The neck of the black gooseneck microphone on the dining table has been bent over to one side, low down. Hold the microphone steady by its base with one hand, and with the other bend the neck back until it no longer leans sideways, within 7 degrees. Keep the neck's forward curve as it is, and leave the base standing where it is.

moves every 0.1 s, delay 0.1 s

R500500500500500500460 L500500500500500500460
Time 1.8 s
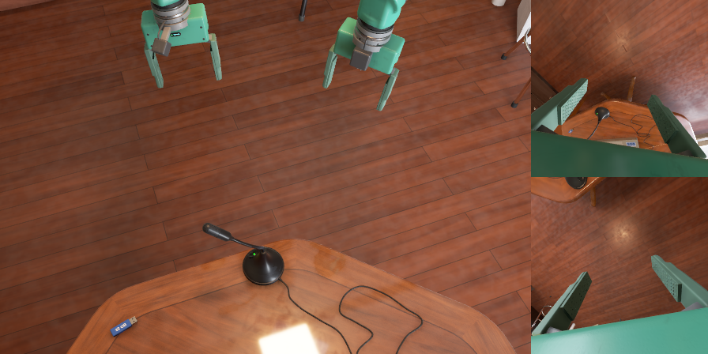C554 R461692446510599492401509490104e442669536 L541698441491600497589507455104e551659534

R501498496500501499460 L498500497499495500460
R501495490499504498460 L494499492498486501460
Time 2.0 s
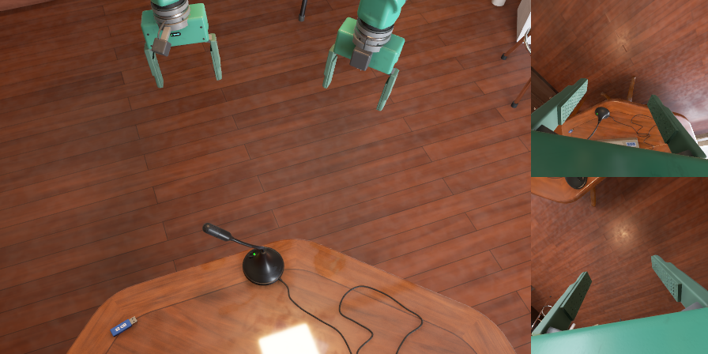C554 R461692446510599492401509490104e442669536 L541698441491600497589507455104e551659534

R502492484498507497500 L490499487497477502500
R503490479498509496460 L487498483496470504460
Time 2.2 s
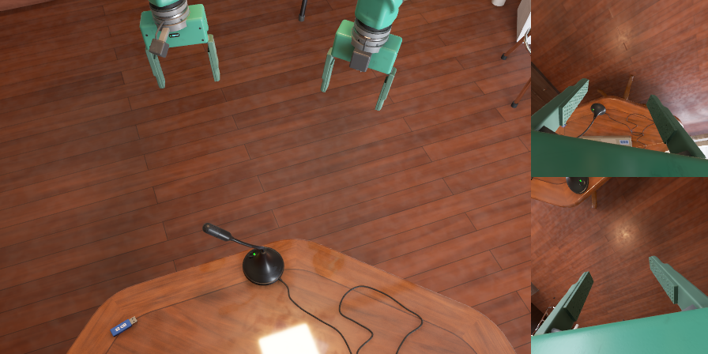C554 R461691443511599491401511494092e442669534 L540698439490599494594507467097e550660534

R504489477498509496462 L485499482496467505462
R504488476497509495500 L484498480496466506500
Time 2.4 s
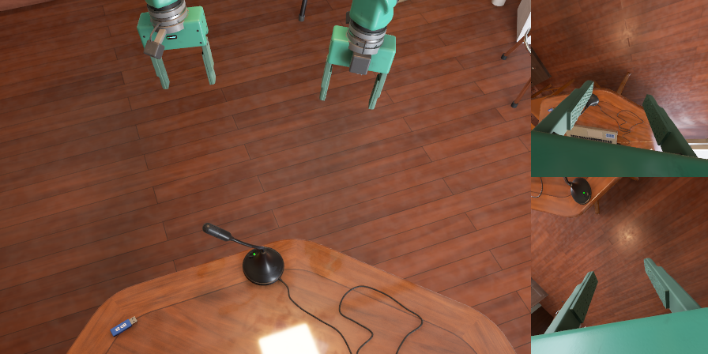C554 R462689438513598488401514501075e442670530 L537697435489599489599509490080e550662533

R504488476497510495500 L484499481496465507500
R503488476498510495500 L485498481496465508500
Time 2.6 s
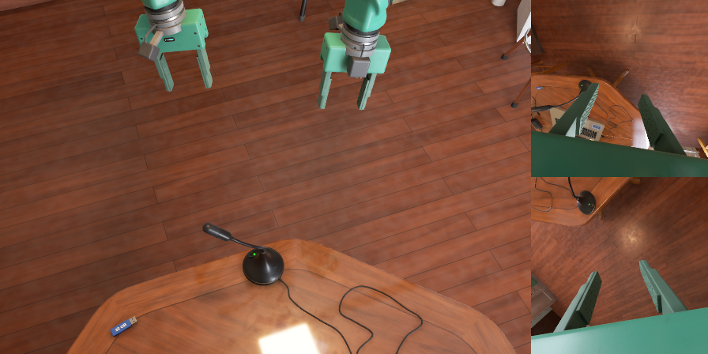C554 R463686433516598485402517507064e443670526 L533697431489598483598514515062e549664531

R504488476498509495500 L485498481496466509500
R504488476498509495500 L485498480496466510500
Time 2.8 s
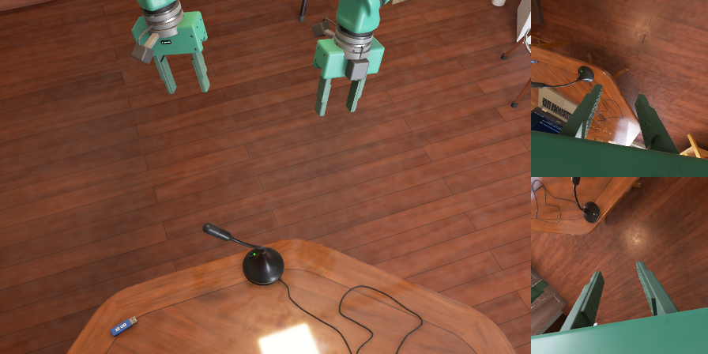C554 R464684428519597483403521514050e443670521 L530697427488597477590520539055e548666530

R504489476498510495500 L486498481496467511500
R504488476498510494500 L485498482496467512500
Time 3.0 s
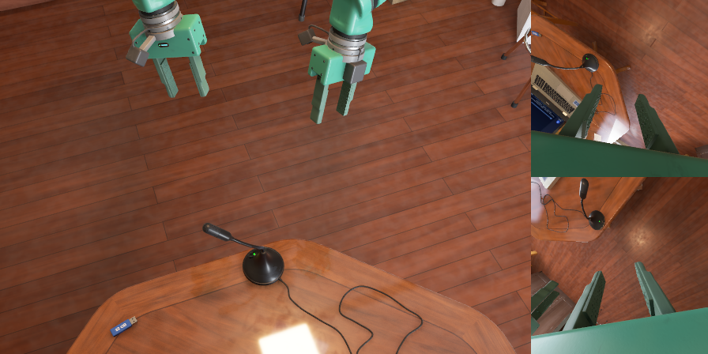C554 R465681421521596480406526522050e444670514 L526696422487594470572530563055e546668529

R503488476498509494500 L485498481496467513500
R503488476498509494500 L485498481497467514500
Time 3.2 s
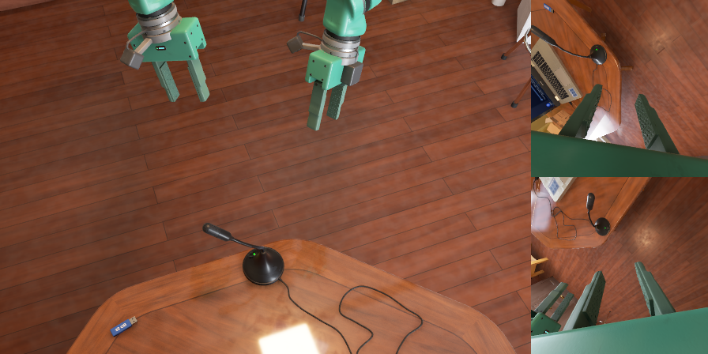C554 R466679418524595478408529527050e444670512 L524696419486593465557536574055e545668529

R504488476498509494500 L485497481497468514500
R504488476499509494500 L485497481497469515500
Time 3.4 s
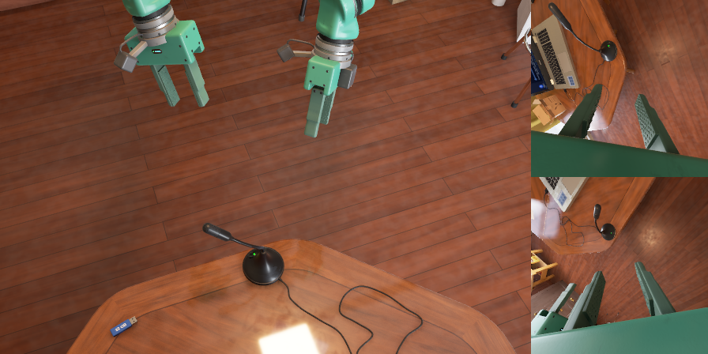C554 R466676412526593475412534533050e444670508 L520695414486591460534542584055e544669528

R503488477499509494500 L485498481497469517500
R504488477499509494500 L486498481497469518500
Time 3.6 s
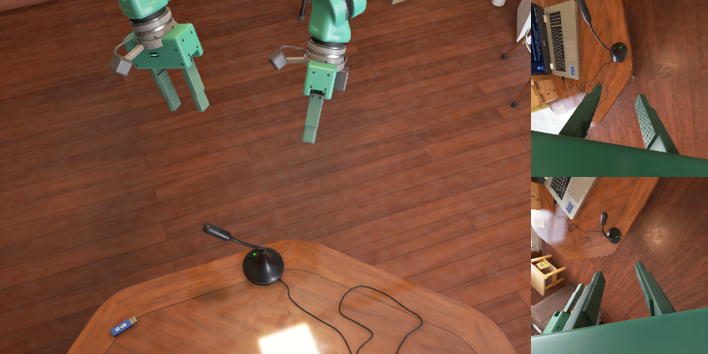C554 R467674407528592473416538538050e444669503 L517695410486588455508546588055e543669527

R504489477499509493500 L485497482497470518500
R503488476499509493500 L485497482497471519500
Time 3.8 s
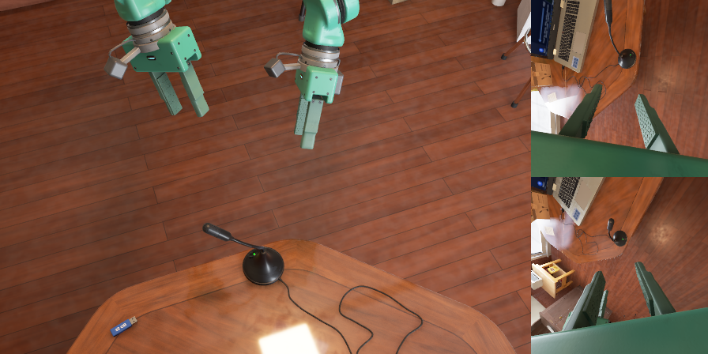C554 R468671402531590470420542544050e444668499 L514695406485585450482548586055e542670526

R503487476499509493500 L485497481497471520500
R504487476499509493500 L485498481497471521500
